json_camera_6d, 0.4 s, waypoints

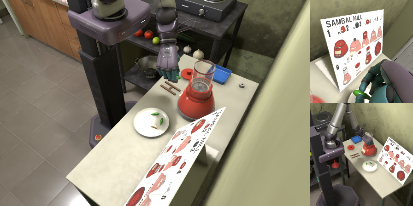R 82 -89 819, 25 66 71, -22 75 -62, 1, tips 18 33 106, 19 54 108, 6 44 66, -10 42 59, -21 41 54. Base. Camera 803, 0 -64 -77
{"arm": {"position": [0.082, -0.089, 0.819], "rotation": [0.942, 0.001, -0.335, -0.222, 0.752, -0.621], "gripper": 0.001, "thumb": [0.018, 0.033, 0.106], "index": [0.019, 0.054, 0.108], "middle": [0.006, 0.044, 0.066], "ring": [-0.010, 0.042, 0.059], "little": [-0.021, 0.041, 0.054]}, "base": [0.000, 0.000, 0.000]}

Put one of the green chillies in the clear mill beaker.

{"arm": {"position": [0.185, -0.150, 0.819], "rotation": [0.937, -0.327, -0.123, 0.180, 0.754, -0.632], "gripper": 0.000, "thumb": [0.018, 0.035, 0.105], "index": [0.019, 0.049, 0.106], "middle": [0.007, 0.044, 0.068], "ring": [-0.010, 0.042, 0.059], "little": [-0.021, 0.041, 0.054]}, "base": [0.000, 0.000, 0.000]}
